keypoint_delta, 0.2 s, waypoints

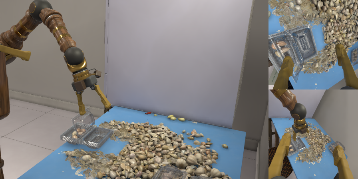R -342 222 970, 89 33 32, 40 -21 -89, 100. L -130 441 1086, 39 91 -13, 86 -41 -30, 100. Camera 589, 2 31 95, 100 -5 0

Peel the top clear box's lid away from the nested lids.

R500500499 L498503501497504502496500502
